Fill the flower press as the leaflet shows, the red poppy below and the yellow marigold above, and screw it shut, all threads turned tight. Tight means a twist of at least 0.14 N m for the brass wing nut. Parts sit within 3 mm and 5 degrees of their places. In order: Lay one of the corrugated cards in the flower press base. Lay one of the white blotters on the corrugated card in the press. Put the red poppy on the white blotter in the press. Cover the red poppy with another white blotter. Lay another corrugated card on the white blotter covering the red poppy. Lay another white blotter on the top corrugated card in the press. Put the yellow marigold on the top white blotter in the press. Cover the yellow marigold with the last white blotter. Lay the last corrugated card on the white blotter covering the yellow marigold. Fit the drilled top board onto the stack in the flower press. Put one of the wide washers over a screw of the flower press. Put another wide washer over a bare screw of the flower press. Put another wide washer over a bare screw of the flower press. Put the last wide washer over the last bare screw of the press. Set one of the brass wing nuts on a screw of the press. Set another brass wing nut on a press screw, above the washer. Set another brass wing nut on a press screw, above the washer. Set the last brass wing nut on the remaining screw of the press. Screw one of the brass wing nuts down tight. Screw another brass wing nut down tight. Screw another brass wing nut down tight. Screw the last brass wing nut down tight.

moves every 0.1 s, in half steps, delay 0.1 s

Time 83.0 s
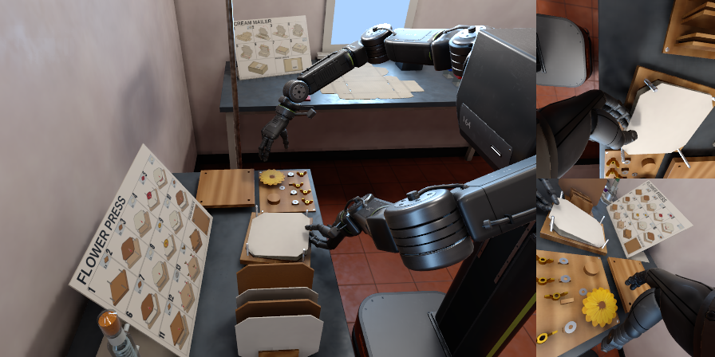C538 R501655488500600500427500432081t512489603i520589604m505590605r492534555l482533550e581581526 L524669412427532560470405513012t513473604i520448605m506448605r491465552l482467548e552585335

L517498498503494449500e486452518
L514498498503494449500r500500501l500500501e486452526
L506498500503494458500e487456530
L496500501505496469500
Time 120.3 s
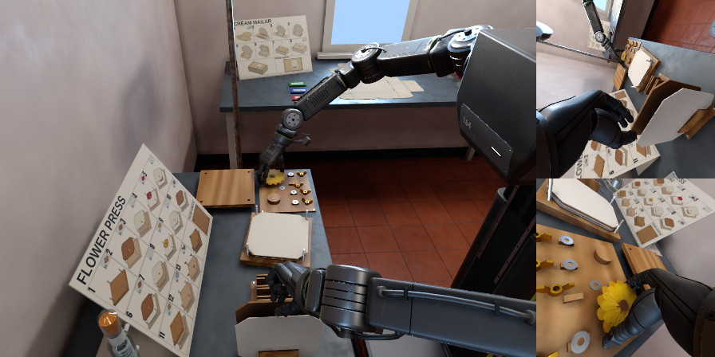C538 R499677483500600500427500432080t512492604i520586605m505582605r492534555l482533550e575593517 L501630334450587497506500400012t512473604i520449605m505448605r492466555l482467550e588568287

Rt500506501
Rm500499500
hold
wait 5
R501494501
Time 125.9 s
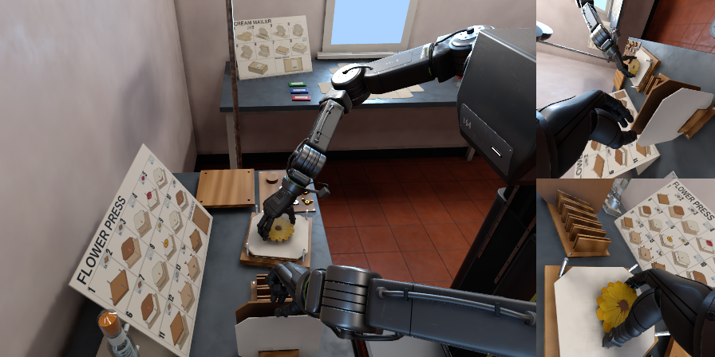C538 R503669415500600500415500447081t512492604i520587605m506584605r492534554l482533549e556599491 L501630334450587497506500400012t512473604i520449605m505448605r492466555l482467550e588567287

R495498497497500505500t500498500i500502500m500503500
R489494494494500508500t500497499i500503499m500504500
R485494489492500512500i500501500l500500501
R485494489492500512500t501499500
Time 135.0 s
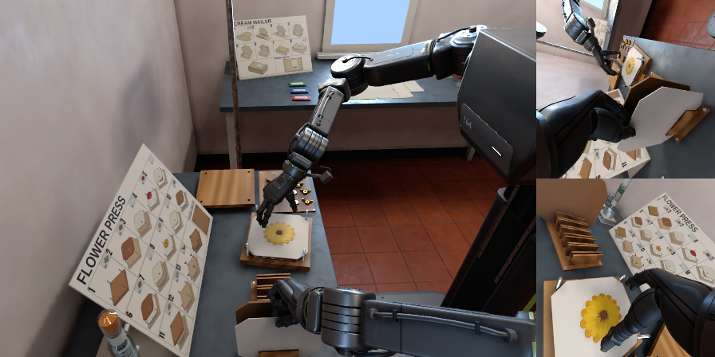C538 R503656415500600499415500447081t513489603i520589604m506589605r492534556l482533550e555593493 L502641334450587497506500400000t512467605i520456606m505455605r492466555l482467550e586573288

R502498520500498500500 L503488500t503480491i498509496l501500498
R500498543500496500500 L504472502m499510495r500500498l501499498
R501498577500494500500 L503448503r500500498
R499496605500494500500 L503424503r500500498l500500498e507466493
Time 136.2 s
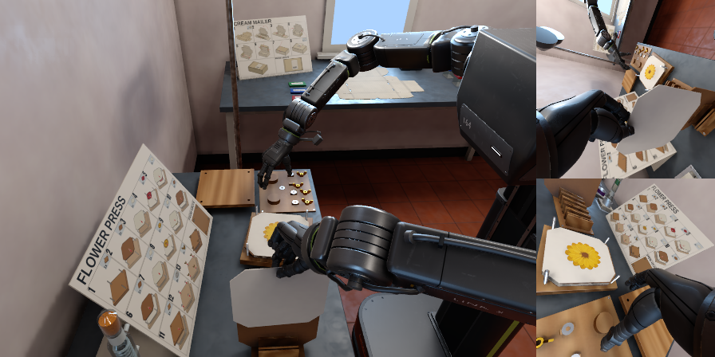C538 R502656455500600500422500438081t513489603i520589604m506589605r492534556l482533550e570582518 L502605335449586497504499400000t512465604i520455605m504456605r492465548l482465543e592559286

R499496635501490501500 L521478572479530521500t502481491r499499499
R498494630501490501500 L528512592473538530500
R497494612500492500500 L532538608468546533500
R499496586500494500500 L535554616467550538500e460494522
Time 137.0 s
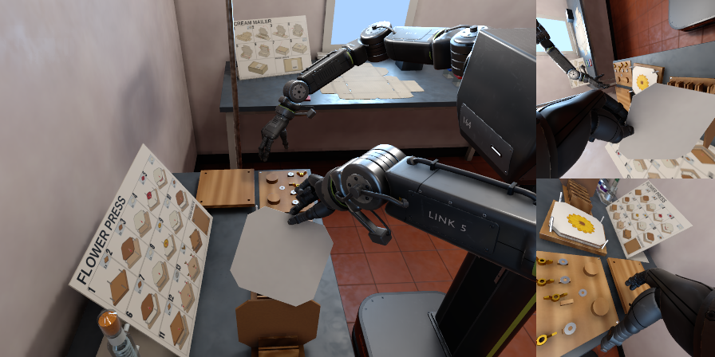C538 R501655488500600500426500432081t513489603i520589604m506589605r492534556l482533550e581579526 L509608363425566500470466411000t511464604i520455605m503455605r491464547l482465543e584555291

L538568621465554539500t503482492i498510495m501512493r500499500
L538566621466554540500
L537566620466554540500
L535566618465554542500i497509496m498510495
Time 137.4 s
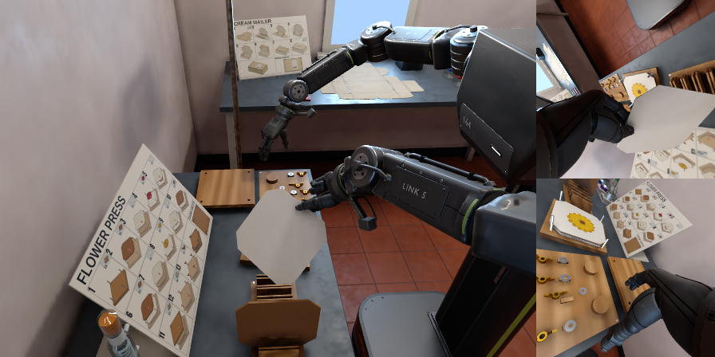C538 R501655488500600500426500432081t513489603i520589604m506589605r492534556l482533550e581579526 L514618382414550512457442431000t512464604i520456605m507455605r491464547l482465543e571558300

L533568615465554542500
L530572610464552540500
L527580594464552540500
L522590574464554540500
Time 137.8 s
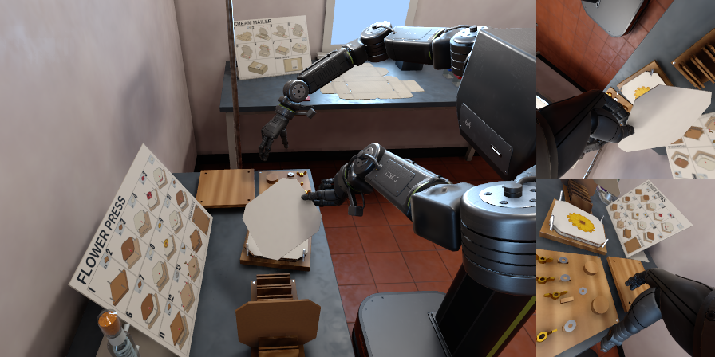C538 R501655488500600500426500432081t513489603i520589604m506589605r492534556l482533550e581579526 L518629401411534530456421458000t512464604i519456605m508456605r491464547l482465543e559565314

L516604548462554542500e469556573
L511612528464552540500e479558558
L508604512470546535500e489554545
L504586502476536527500
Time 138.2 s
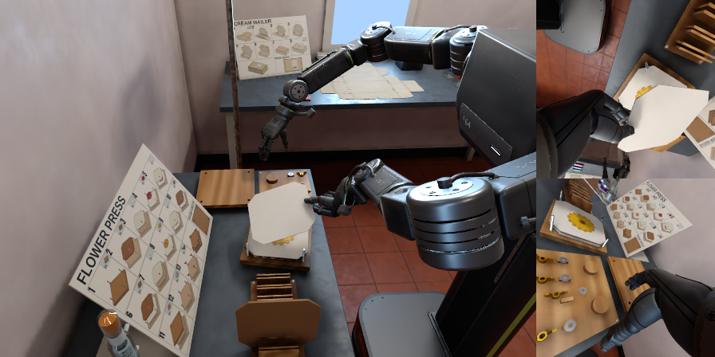C538 R501655488500600500426500432081t513489603i520589604m506589605r492534556l482533550e581579526 L521644412416523549467406487000t512464604i519456605m508456605r491464547l482465543e553574326

L503556497483524517500
hold
hold
hold
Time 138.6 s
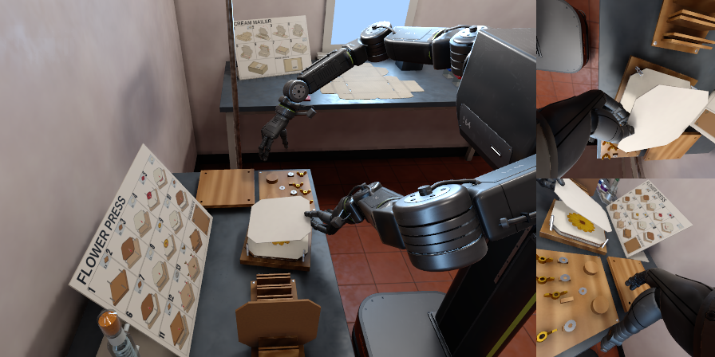C538 R501655488500600500426500432081t513489603i520589604m506589605r492534556l482533550e581579526 L522655413422519560478402502000t512464604i519456605m508456605r491464547l482465543e553580330

Li499509496m497511494
hold
hold
hold
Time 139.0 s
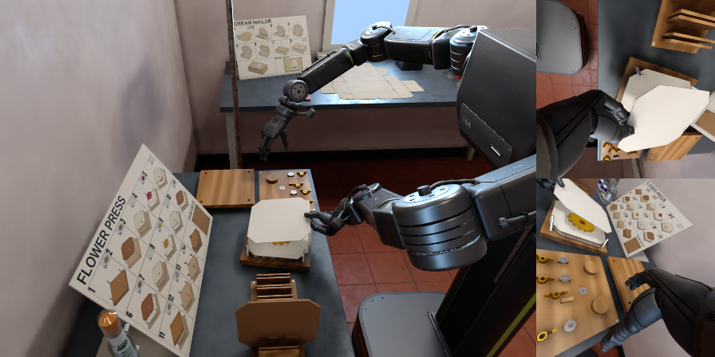C538 R501655488500600500426500432081t513489603i520589604m506589605r492534556l482533550e581579526 L522655413423519561478402503000t512465604i520456605m508456605r491464547l482465543e553580330

hold
R502498496 L502498496t503481492i498508497
hold
R503498495
hold
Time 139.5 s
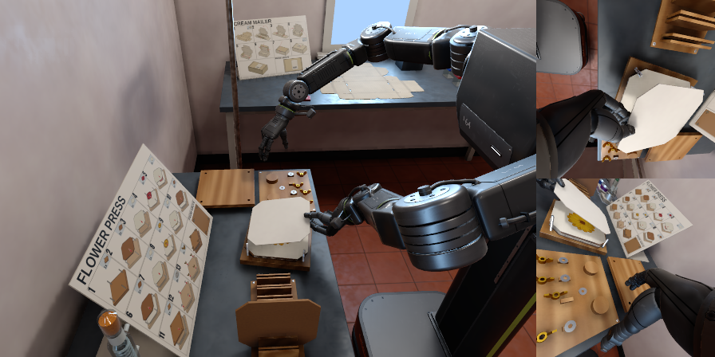C538 R501655488500600500426500432081t513489603i520589604m506589605r492534556l482533550e581579526 L522655413423519561478402503000t513465604i520455605m507456605r491464547l482465543e553580330

hold
hold
L503504497498502504500
L503510497498504507500
L503518497496506511500
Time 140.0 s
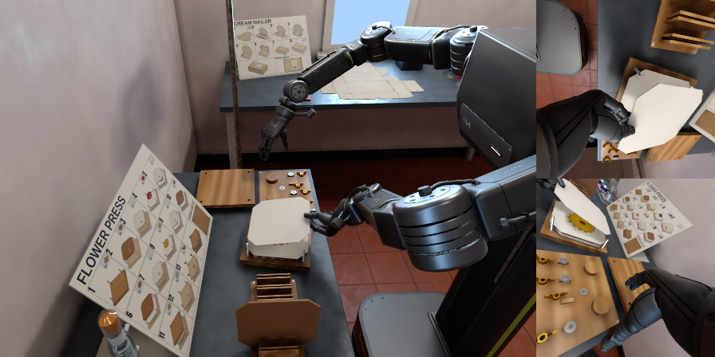C538 R501655488500600500426500432081t513489603i520589604m506589605r492534556l482533550e581579526 L522656412423519561479402503000t513465604i520455605m507456605r491464547l482465543e553580330

L503526495496508514500
L503536495495506512500
L502540496497504508500
L501544499
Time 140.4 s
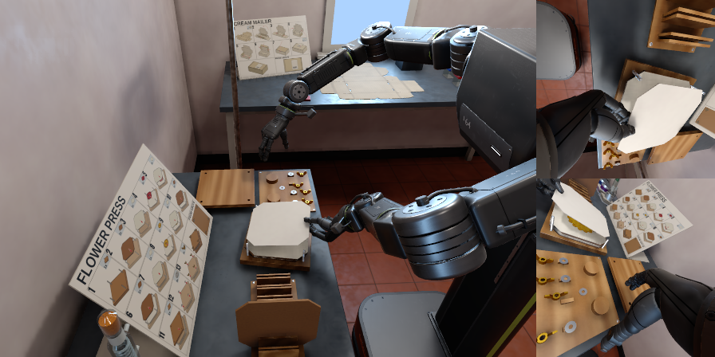C538 R501655488500600500426500432081t513489603i520589604m506589605r492534556l482533550e581579526 L522660412424515563486401506000t513465604i520455605m507456605r491464547l482465543e554584330

L501540499
R501498499 L501530499
Lt501486494i498506497m497509495
Lt500495498i499502499m499503498
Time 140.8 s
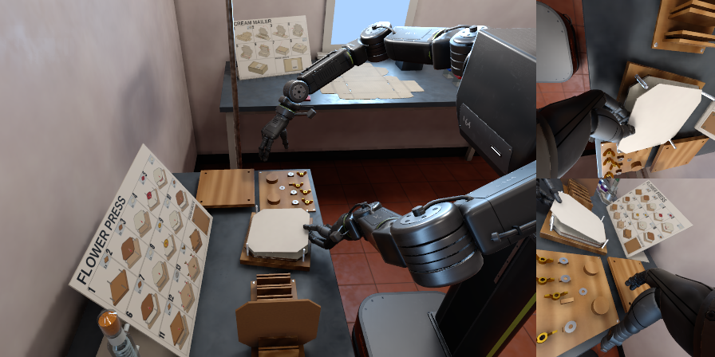C538 R501655488500600500426500432081t513489603i520589604m506589605r492534556l482533550e581579526 L522666412424514564487401507000t513465604i520455605m507456605r491464547l482465543e555589331

L501500499t500501500i500499500m501500500
L501498499t500501500i500499500m501498500
Lt500501500i500498500m501498500
Lt500502500i500497500m500498500
Lt500506500i500495500m500494500r500501501l500500501
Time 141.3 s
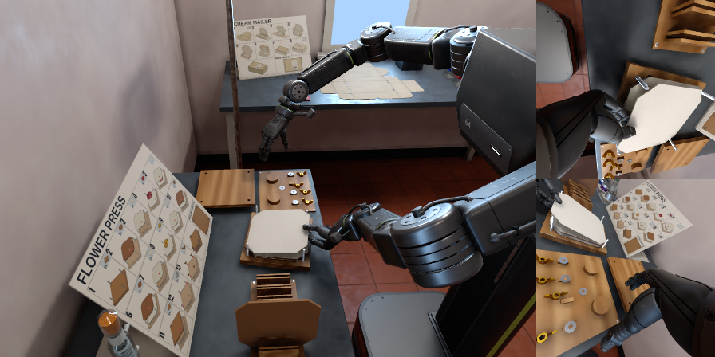C538 R501655488500600500426500432081t513489603i520589604m506589605r492534556l482533550e581579526 L521666412424515564487401507001t513467605i520453605m508454605r491464547l482465543e555590331

Lr500500503l501502502
Lm499496500r500501504l500502504
Lr500503504l500501503
Lm498498500r500502504l500500502
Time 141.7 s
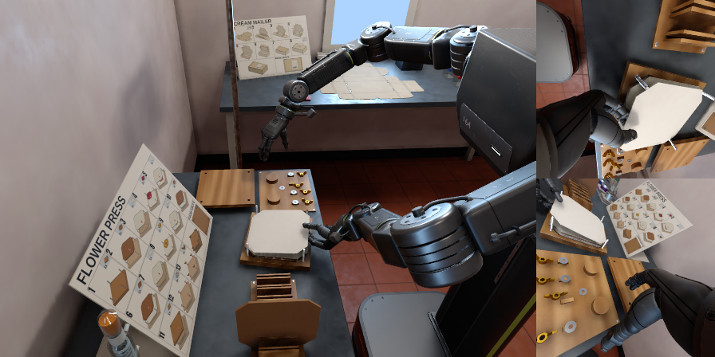C538 R501655488500600500426500432081t513489603i520589604m506589605r492534556l482533550e581579526 L521666412424515564487401507011t513472605i520449605m507449605r491464550l482467545e555590331

L501498499l501500501
L501496499l501500501
Lm499500500r500500502l500500501
L504496499500500494500m500501500l500500501
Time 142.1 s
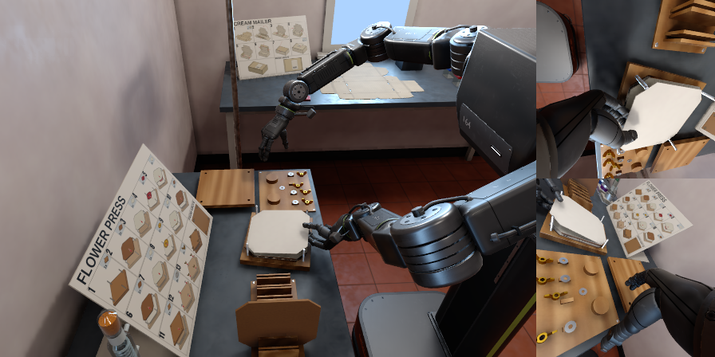C538 R501655488500600500426500432081t513489603i520589604m506589605r492534556l482533550e581579526 L521666412424515564487401507012t513473605i520448605m505448605r491466553l482467547e555590331

L509496498500498484500r500500502l500500501
L513496499499498472500l500500501
L516498500497496460500l500500501
L517498498497496454500l501500501e476436530
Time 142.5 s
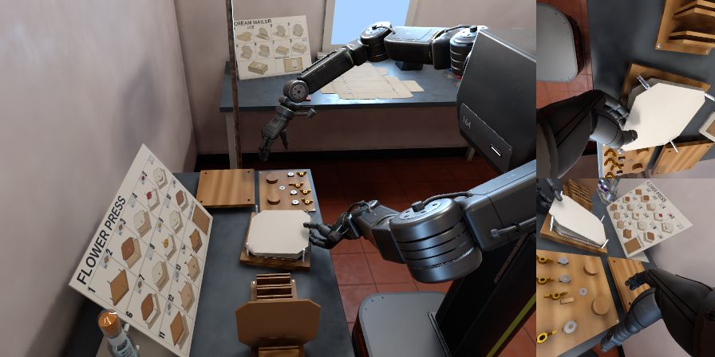C538 R501655488500600500426500432081t513489603i520589604m506589605r492534556l482533550e581579526 L522666412425520563480402507012t513473605i520448605m505448605r491466555l482467548e554587332

L519500497494496451500l501500501e478436530
L517498498496496450500e479436537
L518498500496496450500e480432544
L517498501497494452500e479422564
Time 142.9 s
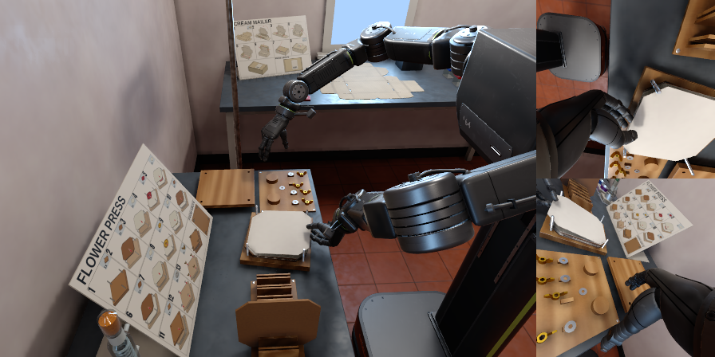C538 R501655488500600500426500432081t513489603i520589604m506589605r492534556l482533550e581579526 L525667412431540561456411509012t513473605i520448605m505448605r491466556l482467550e550577336

L508500501497496460500e481428573
Re499500499 L496500501498496470500e486438574
L483500502
L477500501
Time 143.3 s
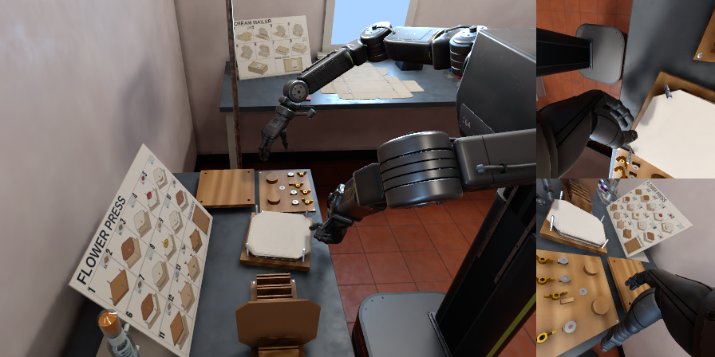C538 R501655488500600500426500432081t513489603i520589604m506589605r492534556l482533550e581579526 L527668412442556559436424509012t513473605i520448605m505449605r491466556l482467550e548567345

L484502500
L493500498500498500500
hold
hold
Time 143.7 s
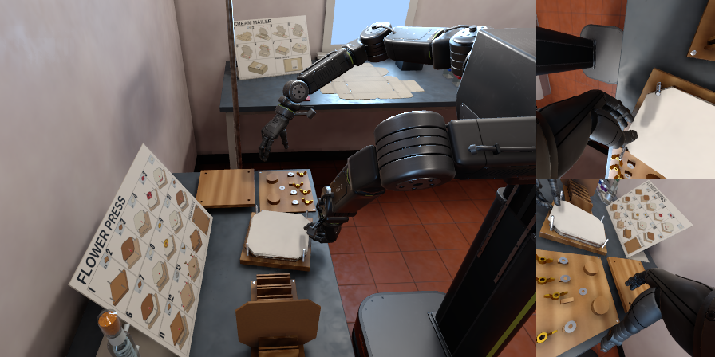C538 R501655488500600500426500432081t513489603i520589604m506589605r492534556l482533550e581579526 L524668413443558558434426509012t513473605i520448605m505449605r491466556l482467550e547564350

hold
hold
L504500499
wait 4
L506500500
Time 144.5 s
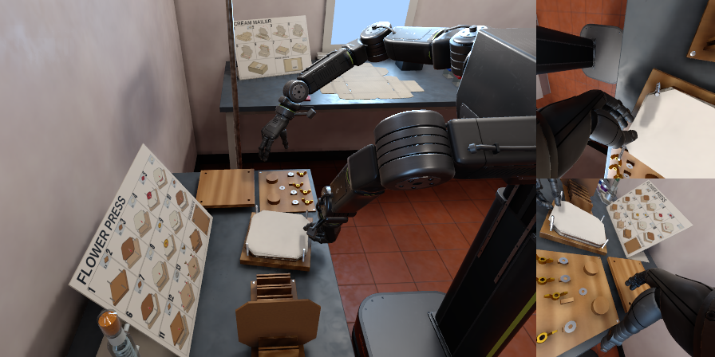C538 R501655488500600500426500432081t513489603i520589604m506589605r492534556l482533550e581579526 L524668412443558558434426509012t513473605i520448605m505449605r491466556l482467550e547564350

hold
hold
hold
hold
L510486496e501498489
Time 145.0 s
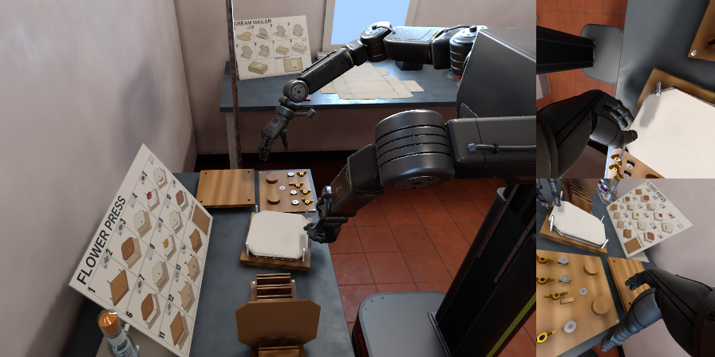C538 R501655488500600500426500432081t513489603i520589604m506589605r492534556l482533550e581579526 L524668413443558558434426509012t513473605i520448605m505449605r491466556l482467550e547564350

L516470497e503494468
L519448494503494497500e508490442
L516430491506488495500e511490428
L502418485511472488500e518498409
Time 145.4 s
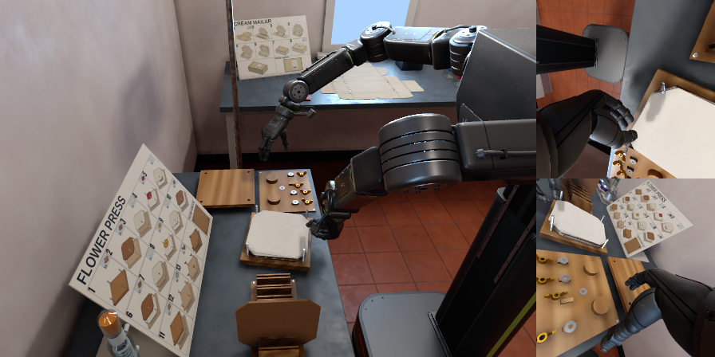C538 R501655488500600500426500432081t513489603i520589604m506589605r492534556l482533550e581579526 L525664412442558557433426507012t513473605i520448605m505449605r491466556l482467550e547563346

L483410478517458483500e524502404
L466408471524442476500e528498405
L455408468529432472500
L448408463529428469500
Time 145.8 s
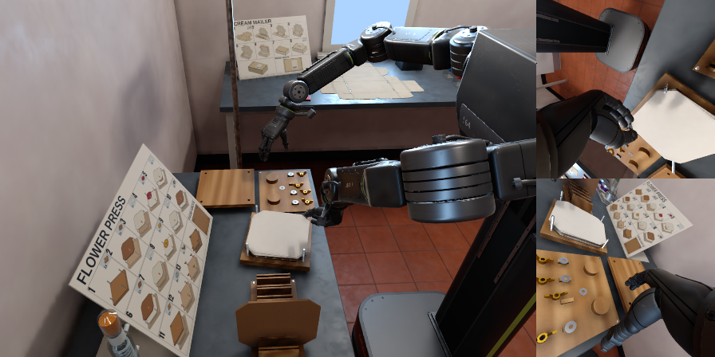C538 R501655488500600500427500432081t513489603i520589604m506589605r492534556l482533550e581580526 L522650409435559548427433484012t513473605i520448605m505449605r491466556l482467550e551563332

L447412456530426468500
L448420439530426468500
L453432419530426471500e543490425
L456444392530428471500e555494414
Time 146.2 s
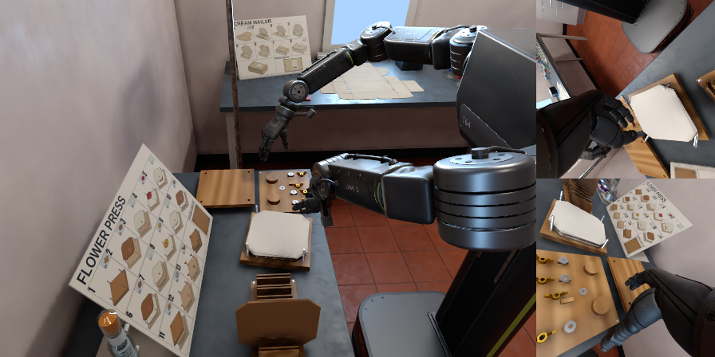C538 R501655488500600500427500432081t513489603i520589604m506589605r492534556l482533550e581579526 L514637401430565531431452446012t513473605i520448605m505449605r491466556l482467550e556560320

L458454371529430472500e565504408
L461464353527430470500e574514405
L461470342527430470500e578514413
L466478341527432470500e578516423
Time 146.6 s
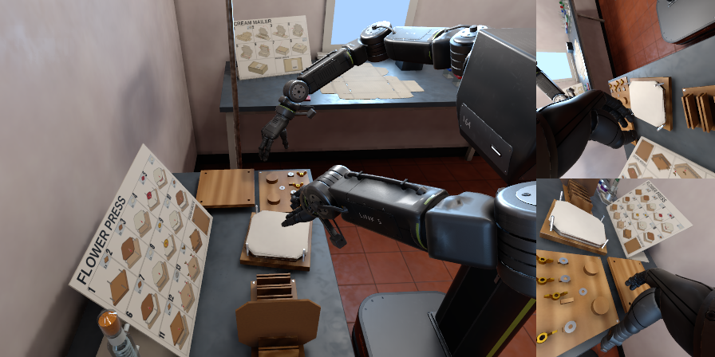C538 R501655488500600500426500432081t513489603i520589604m506589605r492534556l482533550e581579526 L507630381433573514452472417012t513473605i520448605m505449605r491466556l482467550e565559306

Re496502498 L470484342527432473500e572518434
L478494351524436473500e570518443
L487504362523438474500e561516454
L494512385520448477500e546516467
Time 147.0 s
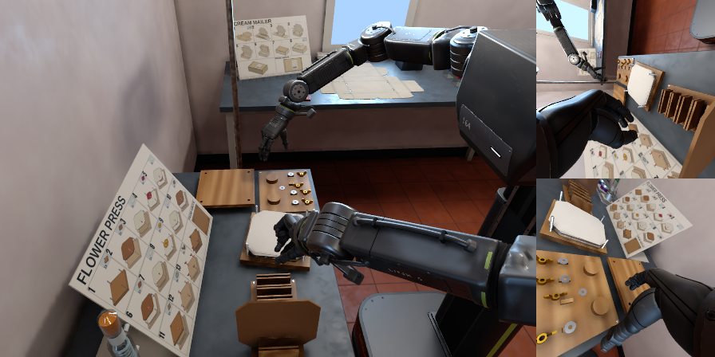C538 R501655488500600500427500432081t513489603i520589604m506589605r492534556l482533550e581580526 L502628356442581503483491402012t513473605i520448605m505449605r491466556l482467550e577562294

L500512412515460484500e535512477
L502510445509474489500
hold
hold
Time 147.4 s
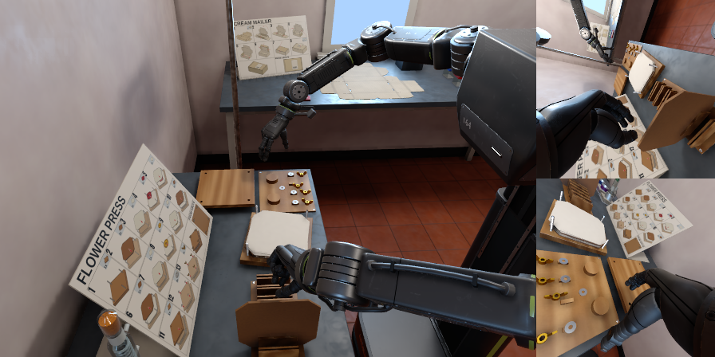C538 R501655488500600500426500432081t513489603i520589604m506589605r492534556l482533550e581579526 L502630342450586498504500400012t513473605i520448605m505449605r491466556l482467550e584564289

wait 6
L501498501
hold
hold
L501498501
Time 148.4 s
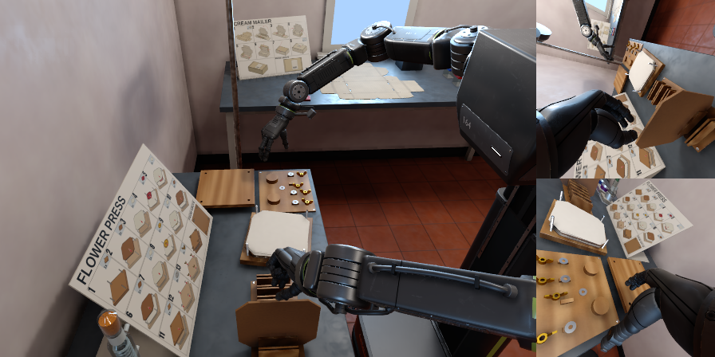C538 R501655488500600500426500432081t513489603i520589604m506589605r492534556l482533550e581579526 L501630341450587497505500400012t513473605i520448605m505449605r491466556l482467550e585564289

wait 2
L501512501
L501528501
L501546501
L501558501t499497500i500502500m500502500
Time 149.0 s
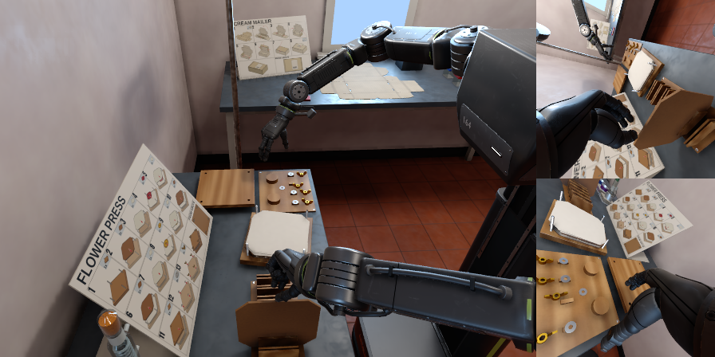C538 R501655488500600500426500432081t513489603i520589604m506589605r492534556l482533550e581579526 L501633342450587497505500400012t513473605i520448605m505449605r491466556l482467550e584565290

L503552500t499495500i500505500m500504500
L503540500t500495500m500504500
Lt500495500i500505500m500504500
Lt500495500i500505500m500504500
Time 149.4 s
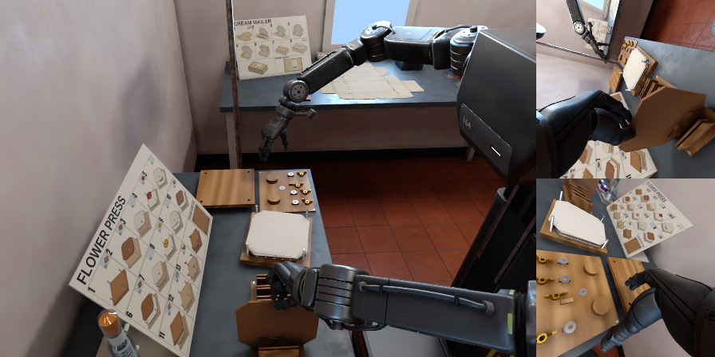C538 R501655488500600500426500432081t513489603i520589604m506589605r492534556l482533550e581579526 L501641342450587497505500400003t513468605i520453605m505452605r491466556l482467550e582569290

Lt500499500m500505500
Lt501495498i499502499m500501499
L501502499t502486494i498505497m499504497r500500498l500500499
R501498499 Lt503478490i497508496m499506496l500500498
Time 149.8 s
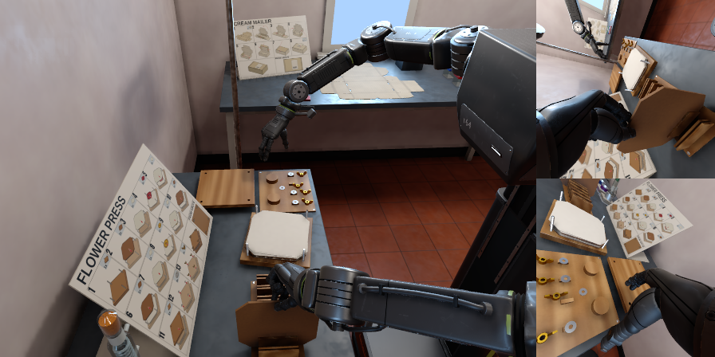C538 R501655488500600500426500432081t513489603i520589604m506589605r492534556l482533550e581579526 L501641342450587497505500400001t512468605i520455606m506454605r491466556l482467550e582570291

L501498499t503478491i498510496m499508496r500500497
L503488500t503480492i498510496l501500498
L503474500m500509496r500500498l501499498
L503448500t503481491m500509495r500500498e506472495
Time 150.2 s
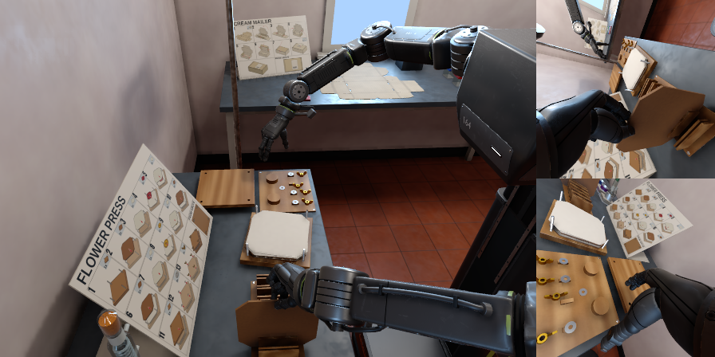C538 R501655488500600500426500432081t513489603i520589604m506589605r492534556l482533550e581579526 L501641342450587497505500400000t512465604i521454605m505454605r492466553l482467547e582570291

Re499500499 L501424499r500500498l500500498e510460494
L503396500e516450491
L503378500t502481491r500500498l500500498e519446491
L503366503e522448491
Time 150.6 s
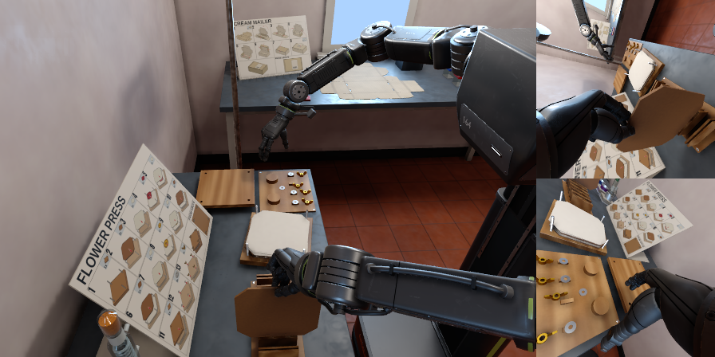C538 R501655488500600500426500432081t513489603i520589604m506589605r492534556l482533550e581579526 L501629342450587497505500400000t513466604i520454605m506454605r492467551l482467545e584565289

L504368504500502503500e517450495
L508386515495508507500r500499498l500499499
L512410529489514512500
L519450552482524519500
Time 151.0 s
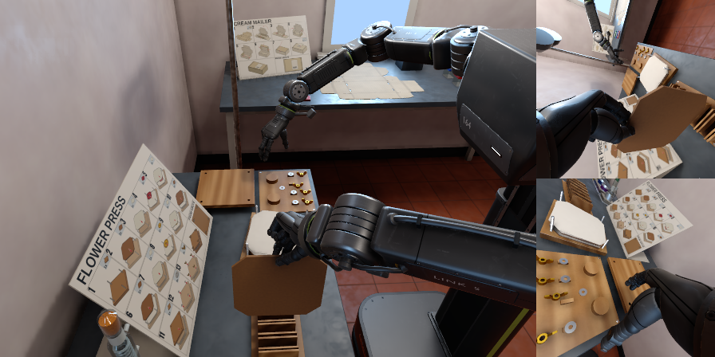C538 R501655488500600500426500432081t513489603i520589604m506589605r492534556l482533550e581579526 L502609343448586497503499400000t513466604i520454605m506454605r492466549l482466544e588557288

L524486572477534526500
L530522591470542532500
L535546603465550536500e459482529
L539560610464554540500e447482539
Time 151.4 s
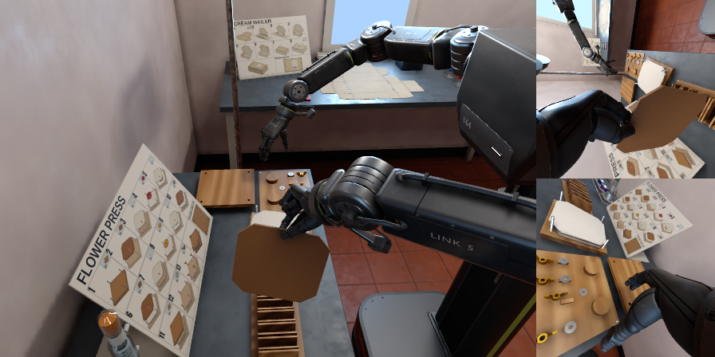C538 R501655488500600500426500432081t513489603i520589604m506589605r492534556l482533550e581579526 L505607354436577497486484402000t513466604i520454605m506454605r492466548l482465543e586553289

L540566614464554540500e438496544
L541568616464556540500e433514546
L541570616462556542500
L540570614463556543500
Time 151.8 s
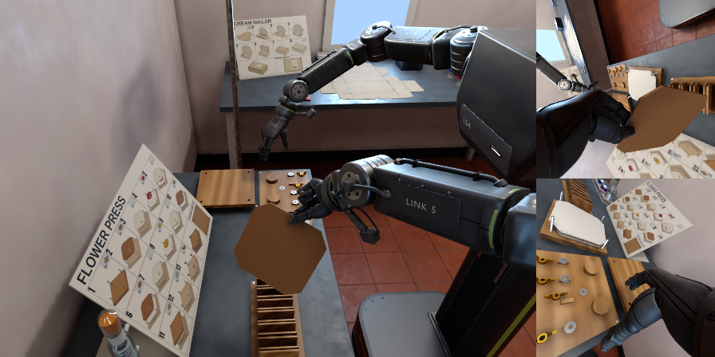C538 R501655488500600500426500432081t513489603i520589604m506589605r492534556l482533550e581579526 L510617372421561503465460415000t513466604i520454605m506454605r492466548l482465543e577552296

L538570613463556543500
L538568613463556543500
L537568611463554543500
L534568608463554543500
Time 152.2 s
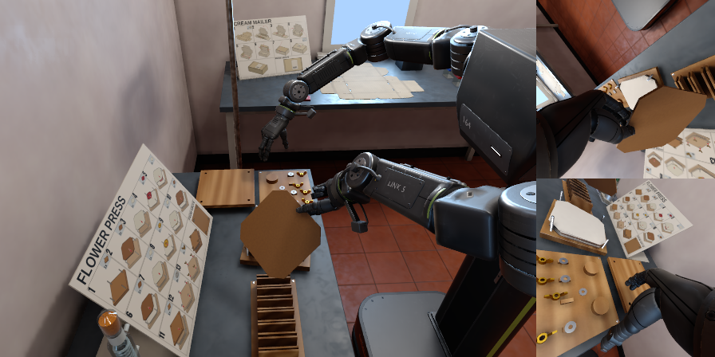C538 R501655488500600500426500432081t513489603i520589604m506589605r492534556l482533550e581579526 L515628391412545518455435439000t513466604i520454605m506454605r492466548l482465543e566559306

L532568603463554543500
L530572588463556543500
L525578571462556542500
L518584548462556542500
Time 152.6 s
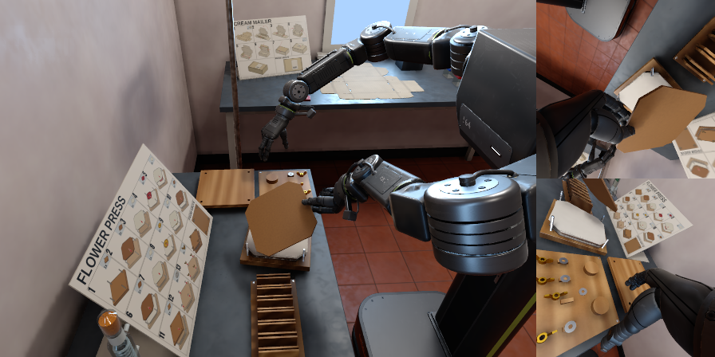C538 R501655488500600500426500432081t513489603i520589604m506589605r492534556l482533550e581579526 L520639407412529537459415468000t513466604i520454605m506454605r492466548l482465543e556568320

L511586528462554542500
L506578513468546536500
L503564503474536528500
L504540499483524517500
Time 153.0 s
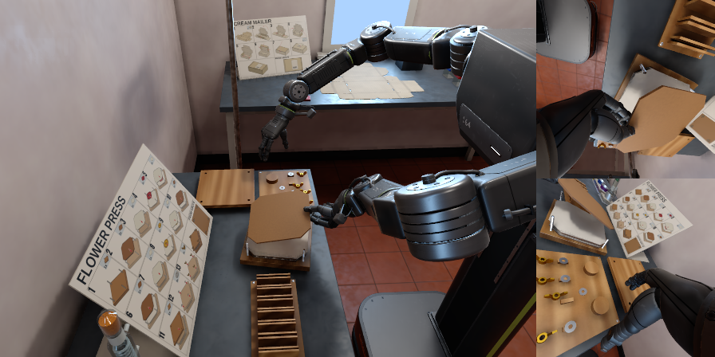C538 R501655488500600500426500432081t513489603i520589604m506589605r492534556l482533550e581579526 L521652413419520556473404496000t513466604i520454605m506454605r492466548l482465543e552575330

L503520497
L503508497
hold
hold
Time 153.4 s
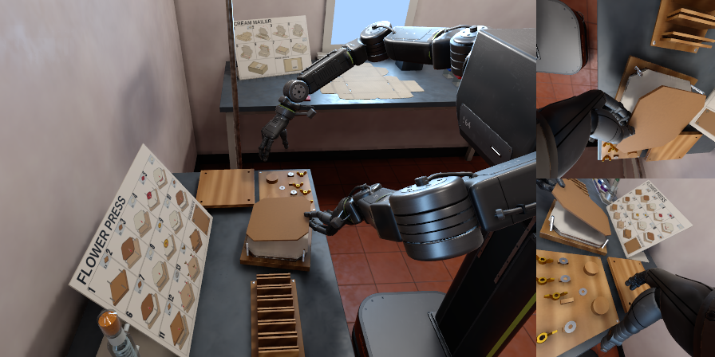C538 R501655488500600500427500432081t513489603i520589604m506589605r492534556l482533550e581579526 L522655413423519561479402503000t513466604i520454605m506454605r492466548l482465543e552578332

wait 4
L502498496
hold
hold
hold
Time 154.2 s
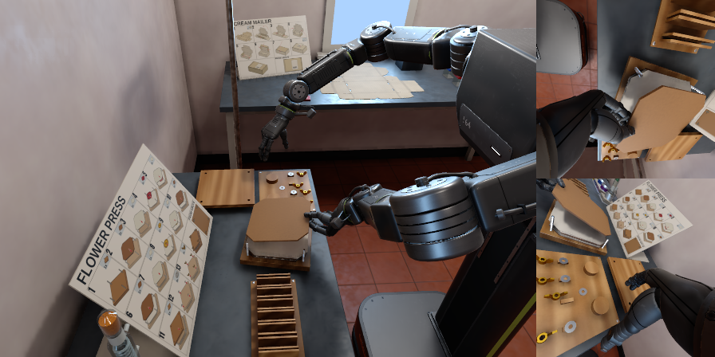C538 R501655488500600500426500432081t513489603i520589604m506589605r492534556l482533550e581579526 L521655413423519561478402503000t513466604i520454605m506454605r492466548l482465543e552578331

hold
L503502497500500503500
L503508497501498504500
L503518495501498507500
L503526495501498507500
L502536496t503482492m498509495r500499499
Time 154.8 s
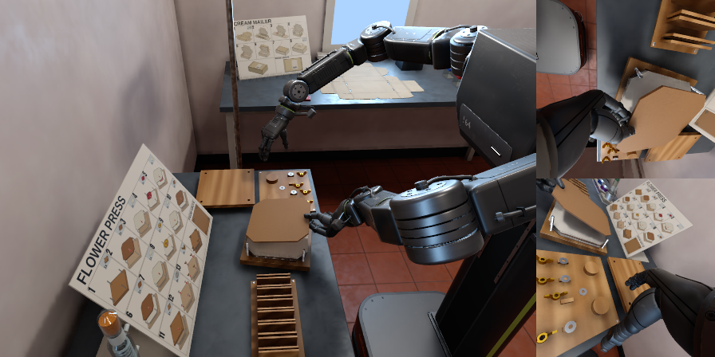C538 R501655488500600500426500432081t513489603i520589604m506589605r492534556l482533550e581579526 L521657412422517560480402503000t513466604i520454605m506454605r492466548l482465543e552580331

L500540497
L501542499
L501538499e514546498
L501526499
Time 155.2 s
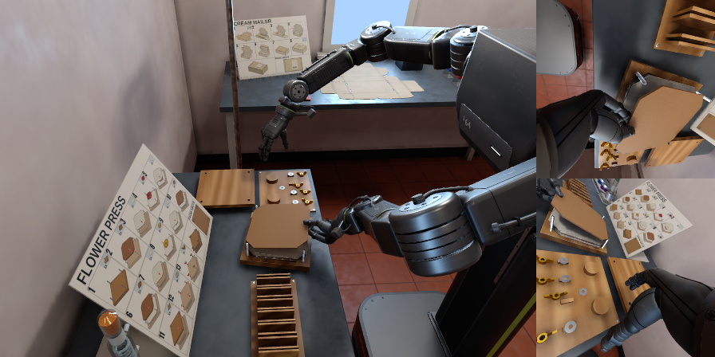C538 R501655488500600500426500432081t513489603i520589604m506589605r492534556l482533550e581579526 L521663412422515560482402502000t513466604i520454605m504454604r492465547l482465543e553585332

Lt502486495i498508497m500506497r500499500
Lt501495498i499503499m500502499
Lt500501500i500499500m500499500r500501500
L501498499t500501500i500498500m500499500r500501500
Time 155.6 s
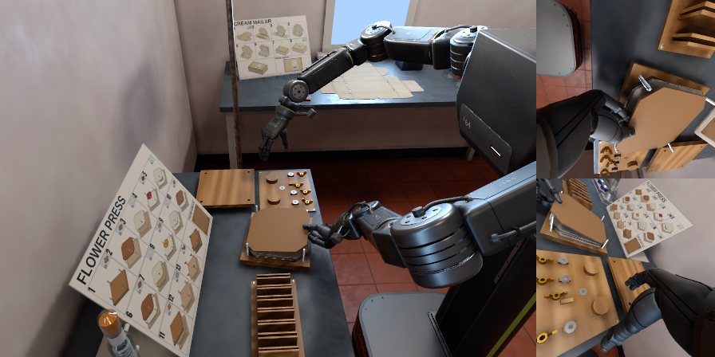C538 R501655488500600500427500432081t513489603i520589604m506589605r492534556l482533550e581579526 L521666412422515560482402502000t512466604i520454605m504454605r492464547l482465543e555590331

Lt500501500i500498500m500498500
Lt501502500i500497500m500498500
Lt501504500i500496500m500496500
Lt500503500m500497500
